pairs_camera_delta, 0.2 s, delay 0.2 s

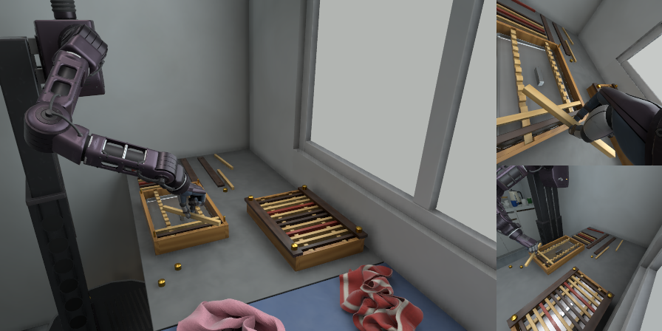R -165 135 984, 1 93 38, 51 -33 80, 0, tips 12 29 105, 13 47 106, 5 37 55, -8 34 50, -17 32 46. Base. Camera 614, -1 -92 -38

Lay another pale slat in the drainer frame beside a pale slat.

position x=-11 y=-10 z=+24 rotation rx=-0.1 ry=-16.6 rz=-7.0 grip=-1 thumb thumb_x=+2 thumb_y=+14 thumb_z=-5 index index_x=+2 index_y=-14 index_z=-5 middle middle_x=+0 middle_y=+0 middle_z=+0 ring ring_x=+0 ring_y=+0 ring_z=+0 little little_x=+1 little_y=+0 little_z=+0 | base forward=+0 left=+0 turn_left=+0.0
